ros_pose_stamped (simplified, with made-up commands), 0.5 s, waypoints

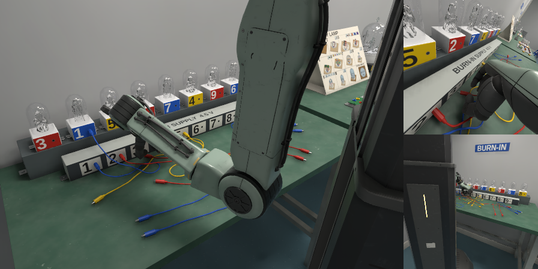R 464 -216 30, 26 -7 -96, -26 -97 0, 12, tips 22 34 129, 24 79 130, 8 52 89, -13 49 80. Base. Camera 9 427 554, 34 -79 -51, -92 -39 0
pose: {position: {x: 0.4640, y: -0.2161, z: 0.0302}, orientation: {x: 0.982, y: -0.127, z: 0.136, w: 0.019}}
gripper: {position: 0.0119}
thumb: {thumb_x: 0.0223, thumb_y: 0.0343, thumb_z: 0.1288}
index: {index_x: 0.0236, index_y: 0.0785, index_z: 0.1303}
middle: {middle_x: 0.0083, middle_y: 0.0521, middle_z: 0.0894}
ring: {ring_x: -0.0135, ring_y: 0.0486, ring_z: 0.0798}
base: {forward: 0.0000, left: 0.0000, turn_left: 0.000}

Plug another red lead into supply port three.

pose: {position: {x: 0.4708, y: -0.2226, z: 0.0011}, orientation: {x: 0.983, y: -0.013, z: 0.183, w: 0.001}}
gripper: {position: 0.0117}
thumb: {thumb_x: 0.0223, thumb_y: 0.0346, thumb_z: 0.1287}
index: {index_x: 0.0236, index_y: 0.0784, index_z: 0.1302}
middle: {middle_x: 0.0083, middle_y: 0.0522, middle_z: 0.0895}
ring: {ring_x: -0.0135, ring_y: 0.0480, ring_z: 0.0800}
base: {forward: 0.0002, left: 0.0000, turn_left: 0.000}
